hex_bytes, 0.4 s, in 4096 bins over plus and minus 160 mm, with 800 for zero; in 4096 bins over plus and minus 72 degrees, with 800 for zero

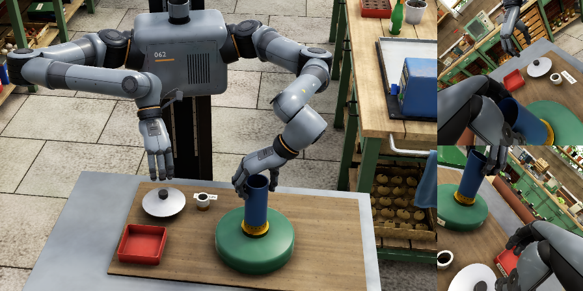R -157 955 1148, 0 100 -1, 25 -1 -97, 52, tips 17 13 123, 27 81 125, 6 81 124, -16 81 121. L 85 921 1029, -1 100 1, 100 1 2, 54, tips 17 -10 124, 27 -80 125, 6 -80 125, -15 -77 121. Base. Camera 1143, -1 61 79, 100 1 0

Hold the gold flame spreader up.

80080080080080080075C8008008008008008008008008008008008007FE7F88047F98055BD9F68196687A67F68C97DA8008527E7800800800800800800
